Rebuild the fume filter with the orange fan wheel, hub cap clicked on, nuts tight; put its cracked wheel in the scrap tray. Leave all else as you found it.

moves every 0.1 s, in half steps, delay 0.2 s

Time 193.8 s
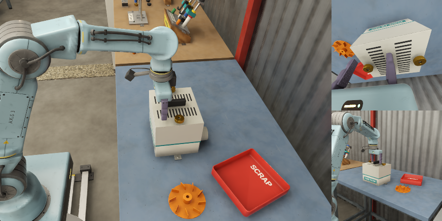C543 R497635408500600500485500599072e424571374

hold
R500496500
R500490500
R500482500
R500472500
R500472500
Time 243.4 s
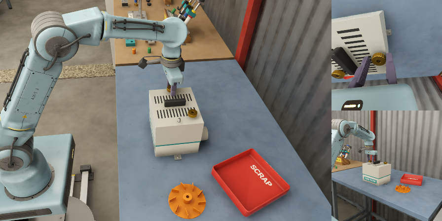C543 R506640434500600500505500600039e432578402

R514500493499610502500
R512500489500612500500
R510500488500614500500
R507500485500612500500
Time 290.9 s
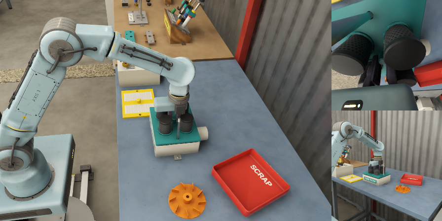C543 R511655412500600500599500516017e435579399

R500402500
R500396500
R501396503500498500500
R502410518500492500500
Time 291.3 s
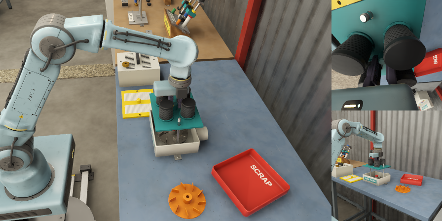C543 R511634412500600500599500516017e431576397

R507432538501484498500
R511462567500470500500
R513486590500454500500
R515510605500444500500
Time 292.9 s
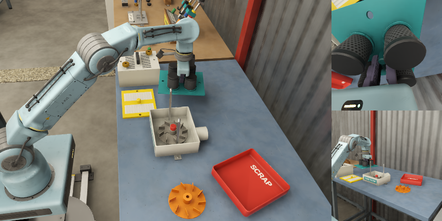C543 R518661467500600500491500600017e453601419

R501546498
R498528499
R498516499500500500510
R499504497500500500505
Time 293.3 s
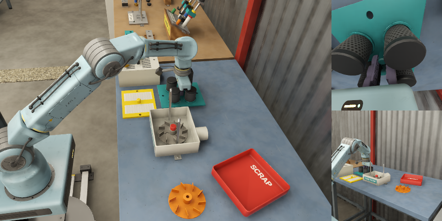C543 R518673468500600500484499599017e455604419

R501500498
hold
hold
hold
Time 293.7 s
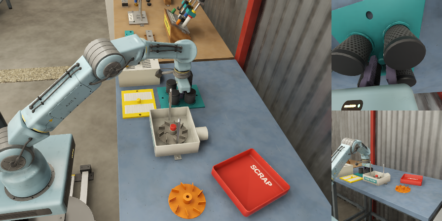C543 R518674468500600501484499599022e455604419

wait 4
R499500497
hold
hold
hold
R500488504500500500503
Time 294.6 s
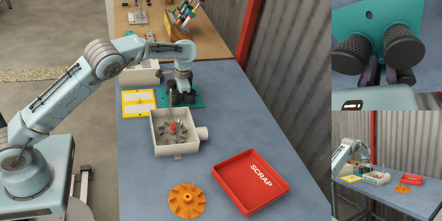C543 R518674467500600501484499599022e455604419

R498470506
R500444504
R500422500
R500404500500502500500
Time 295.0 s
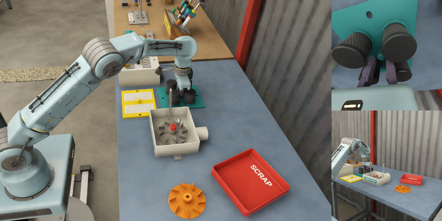C543 R517667468500600500484499599025e454603419

R499398494500508500500
R499404476500530500500
R498416451500556500509
R498432430500576500500
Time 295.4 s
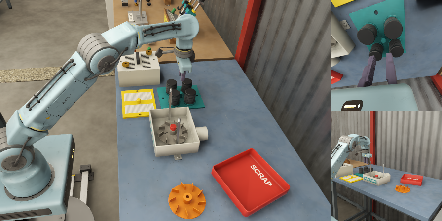C543 R517646466500600500495500600025e450599419

R496452414499586502500
R496468402499594502500
R493478400500592500500
R493486397500592500500
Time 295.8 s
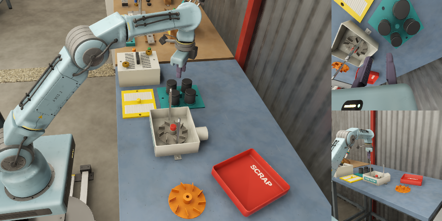C543 R516634448500600500556500583034e444589411

R493496393499592502500
R492514395499592502500
R489532400499592502500
R489558417500586500500
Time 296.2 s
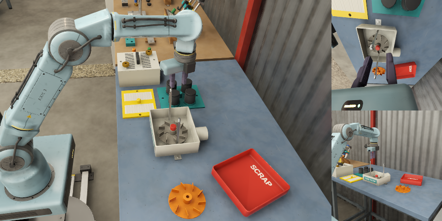C543 R515634425500600500596500527034e436581402

R491580440500572500500e495492485
R494588465499546502500
R500582486500518500500
R501562498500506500500
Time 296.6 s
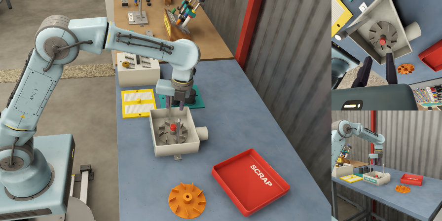C543 R513650410500600500597500475034e435579399

R500536500
R499516502
hold
R500500500
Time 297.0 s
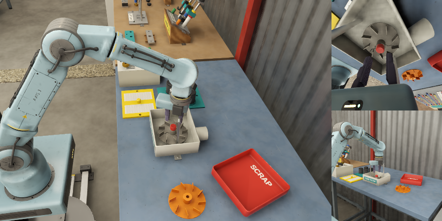C543 R513659410500600500596500472034e437580400

hold
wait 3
R499508502
R497518501
R499530502
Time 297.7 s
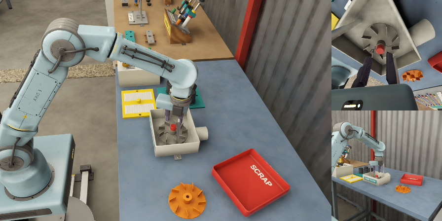C543 R513660410500600500596500472034e437580400

R500534500
R500528500
R498518499
R494510501
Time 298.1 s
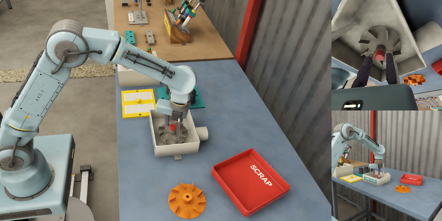C543 R512667410500600500596500472034e439582401

R493504503
hold
hold
R500498500500498500466
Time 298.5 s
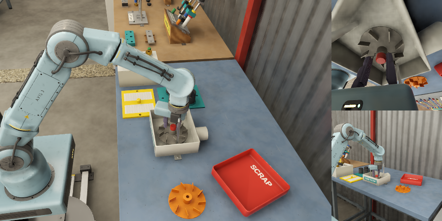C543 R512668411500600500596500472034e439582401

hold
R498500499500500500500
hold
R500500500
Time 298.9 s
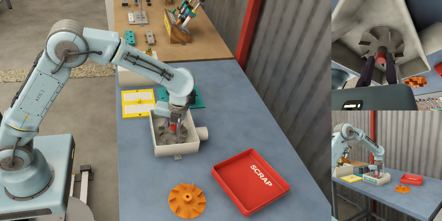C543 R511668411500600500596500473021e439582401

hold
hold
hold
R500496500
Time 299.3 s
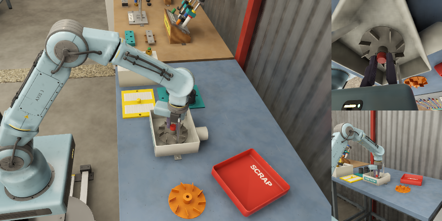C543 R511668411500600500596500473021e438582401

R500492500
R500484500
R500474500
R500468500
R502470501
R500450500
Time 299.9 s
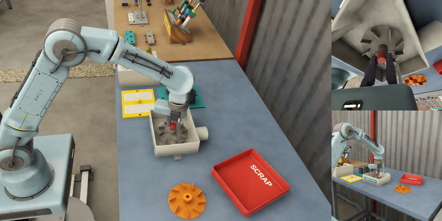C543 R511664411500600500596500473020e437580401

R498430499
R499412494500502500500
R499406487500506500500
R496414469500510500500
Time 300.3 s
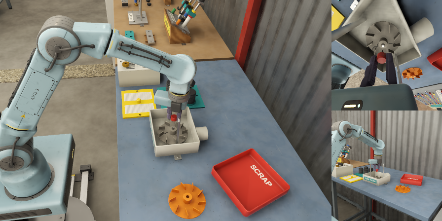C543 R511651410500600500596500473020e433578399

R492430450500514500500
R489456429500514500500
R484480414499516502500
R484504404499516502500
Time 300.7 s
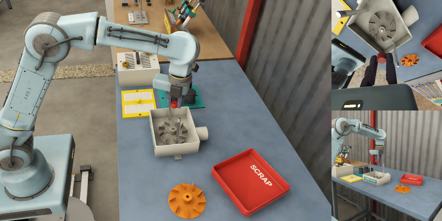C543 R510634402500600501594500465020e428574395

R483524405500516500500
R485542409500516500500
R487558420500516500500
R489578443500514500500
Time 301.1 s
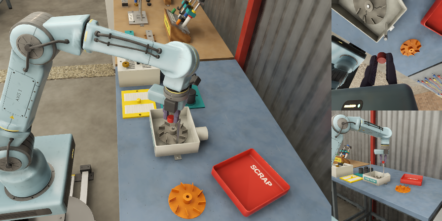C543 R506636381500600500589500454020e426573388

R494592465500510500500
R498596484
R499600494
R499588502
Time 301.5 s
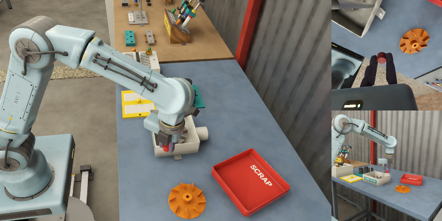C543 R504657370500600501584501446020e431575387

R499576502
R500556500e522514495
R500540500e516510494
R500524500
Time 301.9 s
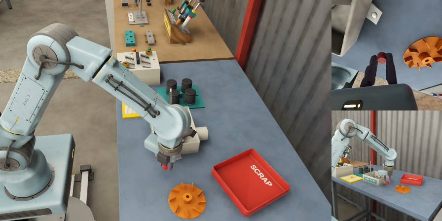C543 R504673370500600500584501446020e438579387

R499514502500500500510
R500504500500500500509
R502500501
hold
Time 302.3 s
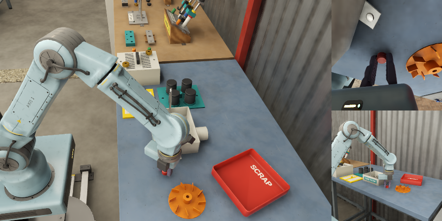C543 R504677370500600500584500446027e439580386

R500498500
hold
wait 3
R504488498500500500504
R508474495
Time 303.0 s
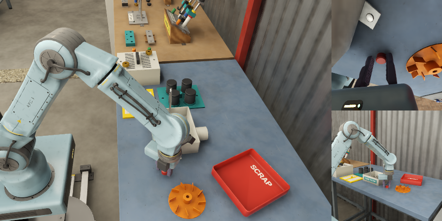C543 R504677370500600501584500446030e439580386

R505452496
R501430498
R501412503500498500500
R503402507500496500500
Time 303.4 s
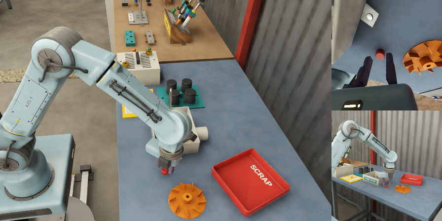C543 R505667370500600501584500446034e435577386

R504404517500492500500
R505406529500488500500
R510414547500486500500
R513426561500486500500
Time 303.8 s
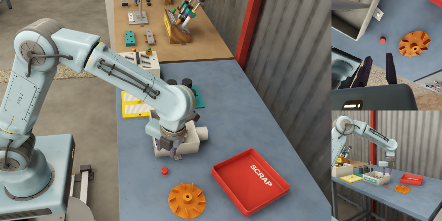C543 R506648372500600501587500450034e428573387

R515442579500486500500
R515464591500486500500
R516490596500486500500
R517512595500486500500
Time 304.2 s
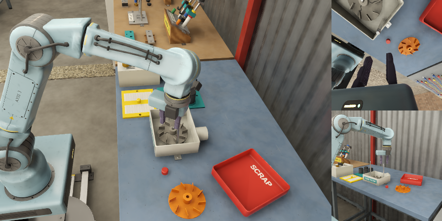C543 R509632390500600501592500461034e428574391

R514538581500488500500
R512562563500488500500
R507584540500490500500
R503594521500494500500
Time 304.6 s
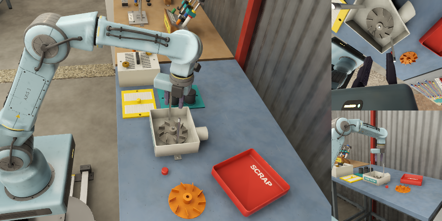C543 R512638406500600500595500469034e432577398

R500588507
R501576503
R500554500
R500532500
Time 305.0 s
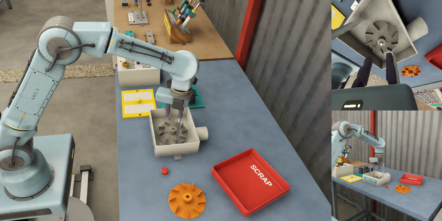C543 R513657410500600500596500473034e437580401

R498514499
R500504500
hold
hold
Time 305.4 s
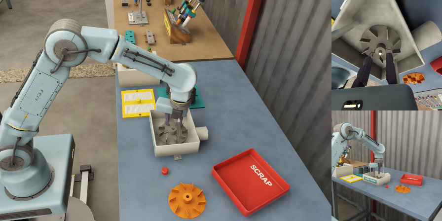C543 R513664410500600500596500472034e438581401

hold
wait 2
R500510500
R500520500
R500532500
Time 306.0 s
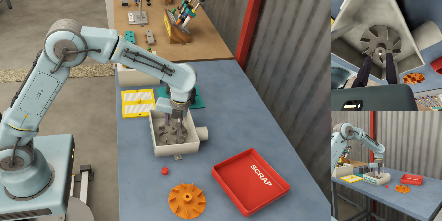C543 R513665410500600500596500472034e438582401

R500538500
R500532500e512508496
R500522500
R497510501
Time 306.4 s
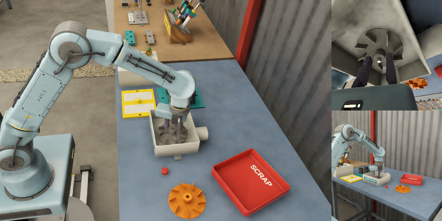C543 R513671410500600500596500473034e441583402

R496504502
hold
R498498499
R498498499500500500466
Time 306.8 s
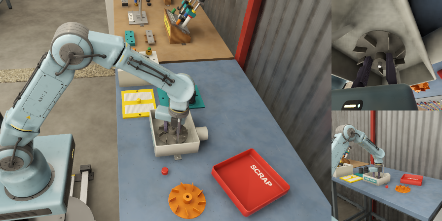C543 R512673411500600500596500473034e441583401

hold
hold
hold
hold
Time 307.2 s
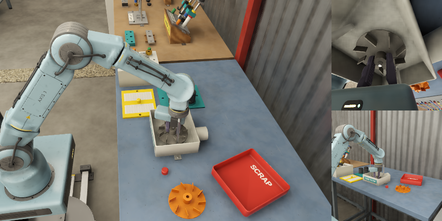C543 R512673411500600500596500473025e441583401

hold
hold
hold
R500490500
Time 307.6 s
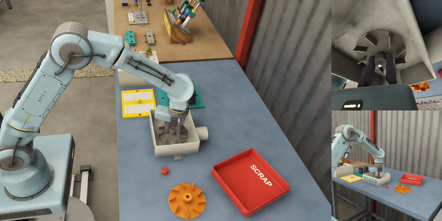C543 R512673411500600500596500473024e441583401

R500476500
R500456500
R500438500
R500422500
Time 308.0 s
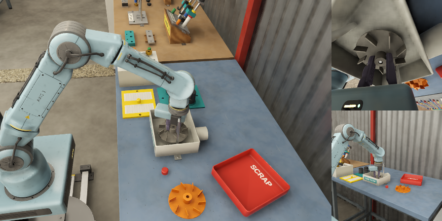C543 R512666411500600500596500473024e439582401

R500410500
R500400500
R500396500
R500394500
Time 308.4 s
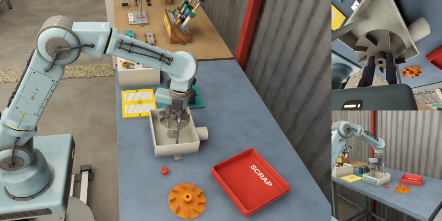C543 R512648410500600500596500473024e433578399

R501400498
R508418495
R516440486500504500500
R535472468503516499500
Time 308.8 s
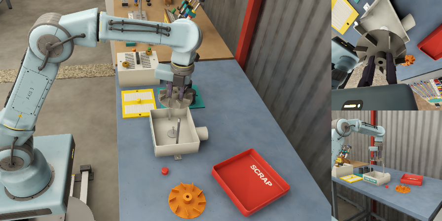C543 R512626410500600500596500473024e432577398

R553498451507526497500
R567522441509542497500
R571536434512554493500
R572546432511560490500
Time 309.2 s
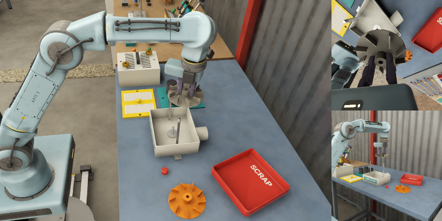C543 R525625399503600505586501449024e441582395

R568550435509560489500
R571552434509562489500
R571552434508560488500
R568552435506560487500
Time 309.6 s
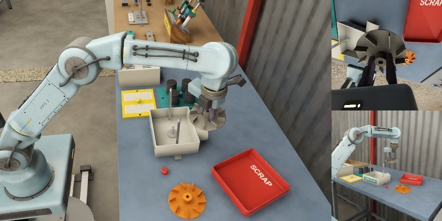C543 R538635386512599509558500419024e452590390

R567552436504560486500
R567552436503560485500
R565552437501558487500
R559554445500546488500
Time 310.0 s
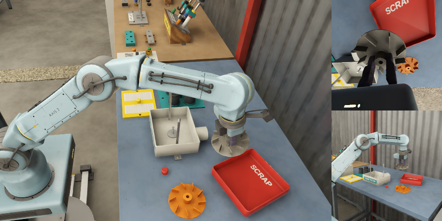C543 R553646371524597504516500401024e461600387

R551554454499530490500
R531542470499516494500
R516530486
R508514495
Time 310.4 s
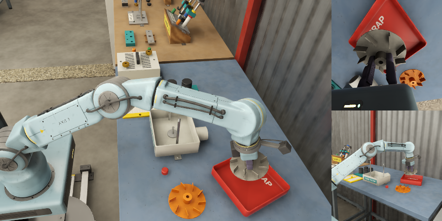C543 R564658361530595497491500400024e469612383

hold
hold
hold
hold
R497512498500502500500
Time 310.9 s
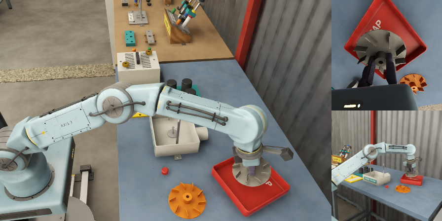C543 R565659361531595497491500400024e470613383

R496526495
R498540496
R498546499
R500540500
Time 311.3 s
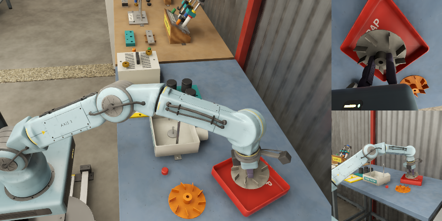C543 R564664360531595497490500401024e470613384

R500528500
R499522502
R499520502
R502526501
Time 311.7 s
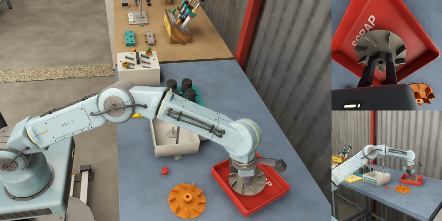C543 R564671360530595497490500401024e470614384

R502524501
R502516501
R502514501
hold
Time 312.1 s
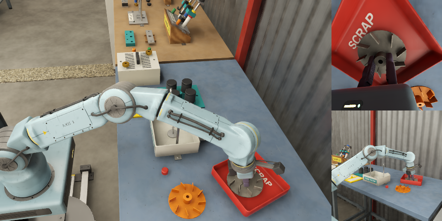C543 R564674360530595497490500400024e471615385

hold
R502510501501502498510
R501510503501502498505
hold
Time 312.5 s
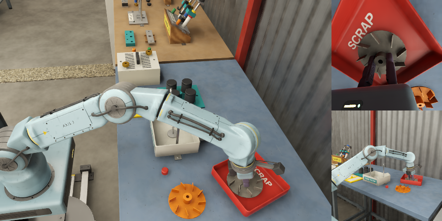C543 R564675360530595497490500401027e471615385

R500500500
R501498498501500498503
R500484496
R500468493
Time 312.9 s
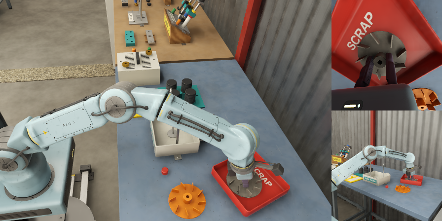C543 R564675360531595497489500401032e471615385

R499450494
R497442498500498500500
R483444494501494503500
R464458486500490507500e474462485
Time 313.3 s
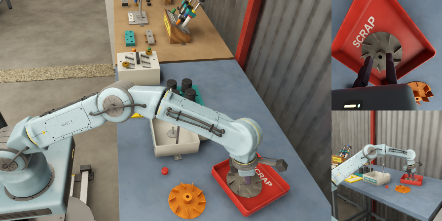C543 R564665359531595497490500401032e470612383

R439476477500478512500
R418488473500468519500
R410500470499462521500
R407508466496460521500
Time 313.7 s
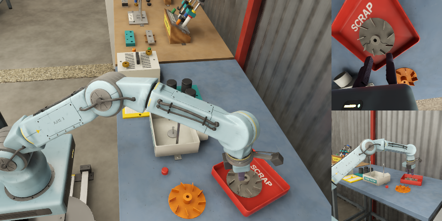C543 R551659355523597501506500400032e463602380

R405510467496460521500
R411514468496462521500
R419520471494468517500
R430524476494474513500
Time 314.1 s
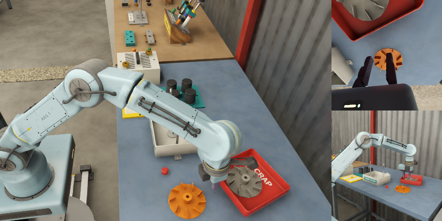C543 R528662347505600502538500408032e454592377

R455522485496486509500
R476522489
R491514496
R497504498500500500500
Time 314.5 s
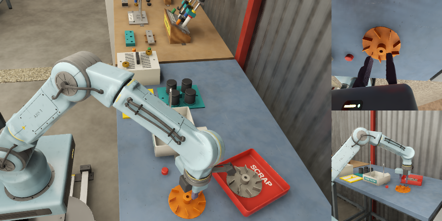C543 R520666344500600500546500411032e450589376

hold
hold
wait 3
R500510500
R502522501
